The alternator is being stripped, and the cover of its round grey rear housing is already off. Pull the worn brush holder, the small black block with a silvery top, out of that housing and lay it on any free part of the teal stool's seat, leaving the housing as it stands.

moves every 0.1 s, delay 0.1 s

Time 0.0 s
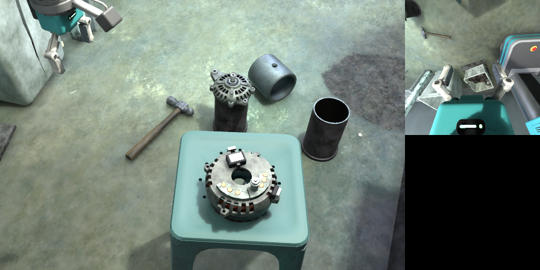C552 R448613380500600500460500408070e427564367

hold
R507500497500498499500
R518500493501494497500
R530500490501490496500
R539499487501488494500
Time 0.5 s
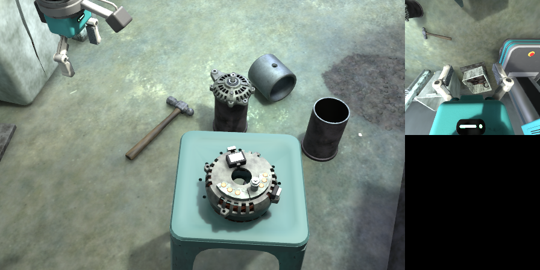C552 R455613377503600501468502405070e432564364

R544499485501486493500
R544499484501486493500
R544499484500486493500
R544498484499486493500
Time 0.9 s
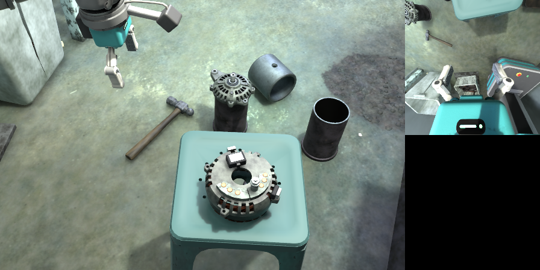C552 R475612371513599505489506401070e446564358

R544498485499486493500
R544497485499486492500
R538497487499488493500
R528498489499491495500
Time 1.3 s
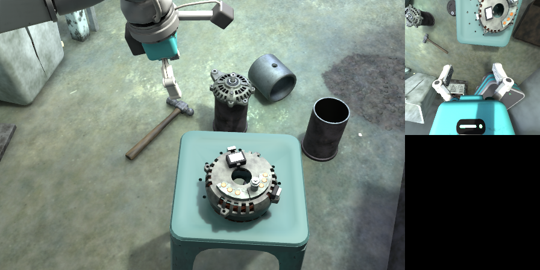C552 R494611364522597507510505401070e460564353

R516498494500495497500
R507499497500498498500
hold
hold
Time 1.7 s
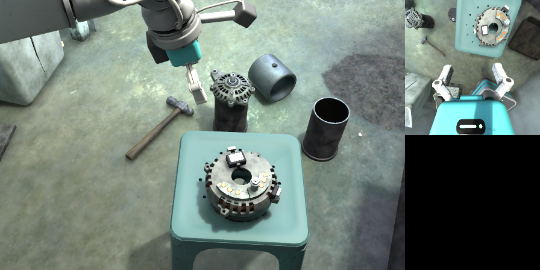C552 R498611363525597508516504401070e463564351

R500500500500500500478
R508499496500498499500
R517499491499496497500
R525498487499494496500
R529498485499493495500
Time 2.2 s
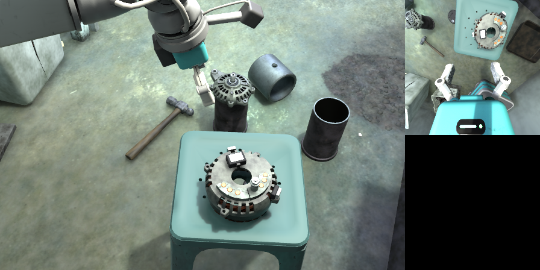C552 R505611360528596509521503402053e468564348

R526498486499494496500
R519498491499495497500
R510499495
hold
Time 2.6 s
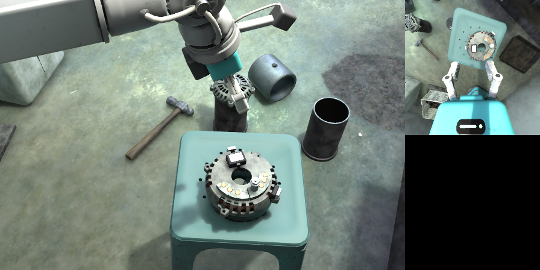C552 R513610355531595510528501404048e474564344

hold
hold
hold
R500503500e499503501
R500509500e499509501
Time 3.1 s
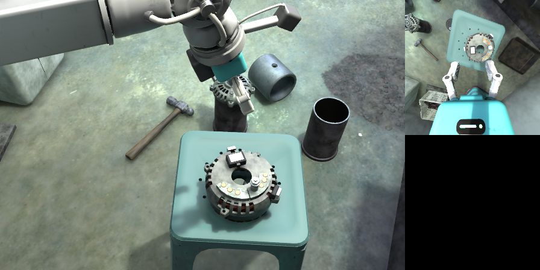C552 R513610355531594510528500404048e474564344

R500515500e499515501
R500520500e500519501
R500525500e501521501
R500529500e502522501
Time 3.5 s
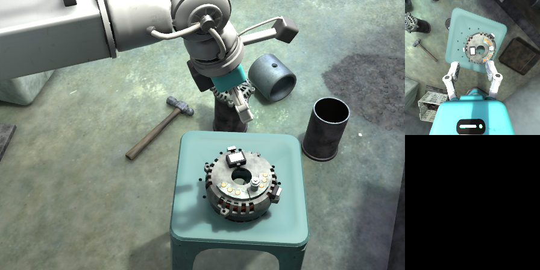C552 R513617355531595510528500404048e474572344

R500528500e502522501
R500527500e500522501
R499527500500500498500e500522501
R499527500e499522501
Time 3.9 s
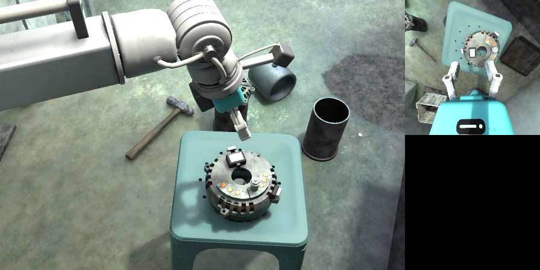C552 R513628355530595509528500404048e475582344

R500527500e501522500
R501528500e501522500
R500527500e501522500
R500527500e500522500
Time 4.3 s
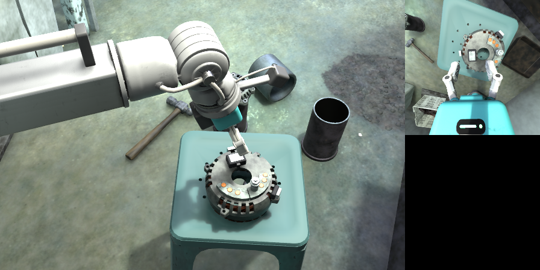C552 R513638355530595509528500404048e475592344

R500527500e501522500
R500526500e500522500
R500523500e499522499
R500517500e498518499
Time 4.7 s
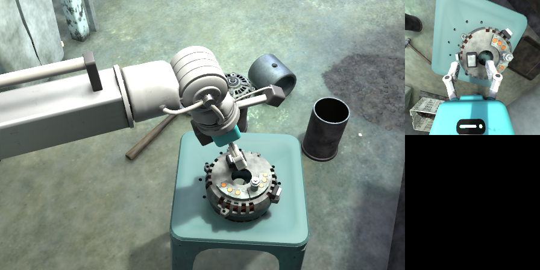C552 R513647355531595509528500404048e474602344

hold
hold
R500499500
hold
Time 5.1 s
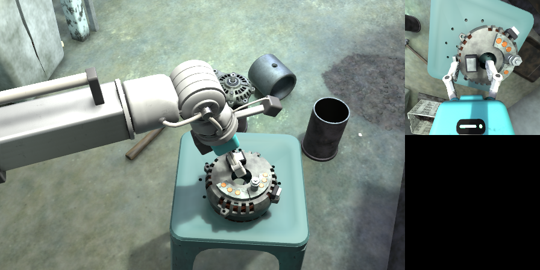C552 R513651355532594509528500404048e474604344

hold
R501501499500499500495
R501501499500499500460
R501500499500500500460
R500499500500500500460
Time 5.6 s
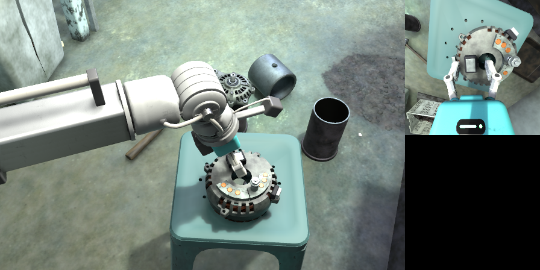C552 R514651355532594510529500404039e474605344

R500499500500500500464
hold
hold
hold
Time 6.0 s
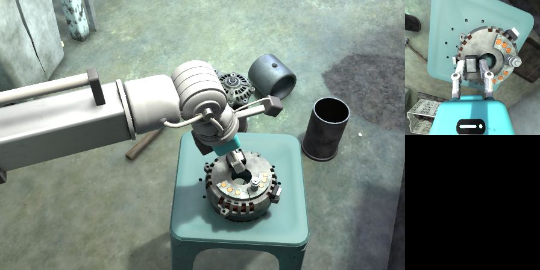C552 R514651355531594510529500404025e474605344

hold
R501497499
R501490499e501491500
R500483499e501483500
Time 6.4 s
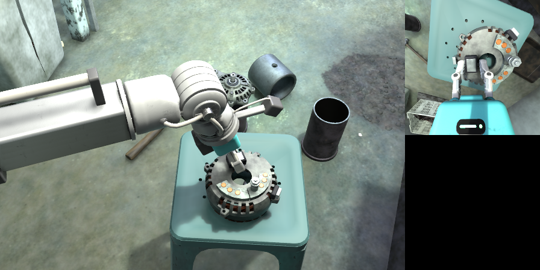C552 R514650355532594510529500404025e475603344

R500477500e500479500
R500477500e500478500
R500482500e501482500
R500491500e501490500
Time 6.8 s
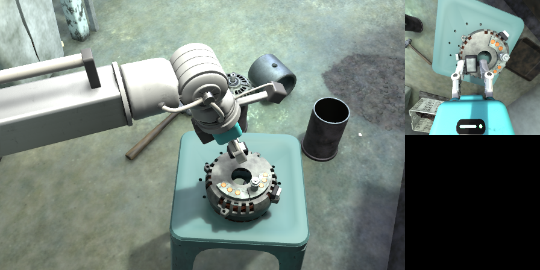C552 R514641355532594509529500404026e475594344

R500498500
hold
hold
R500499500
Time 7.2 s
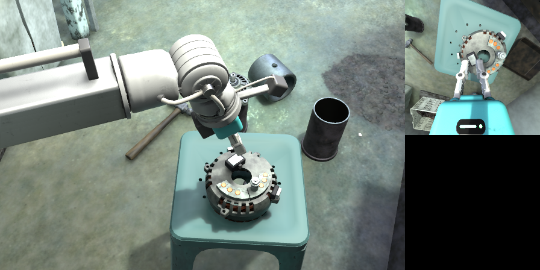C552 R514640355532594510529500404003e475593344

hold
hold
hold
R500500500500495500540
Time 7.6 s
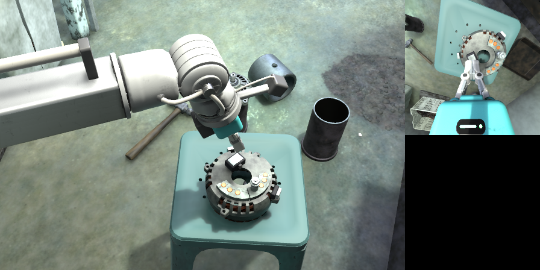C552 R514639355532594509529500404000e475593344

R500500499500490501540
R499500499500486501540
R499500499500483500537
R499500499500482500500
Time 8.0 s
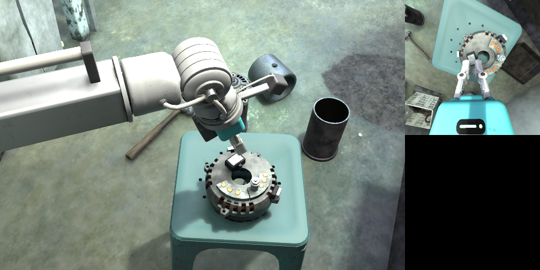C552 R514639355529595514544500410016e476593341

R499500498500483500500
R500500498500486500500
R500500499500490500500
R500500500500495500500
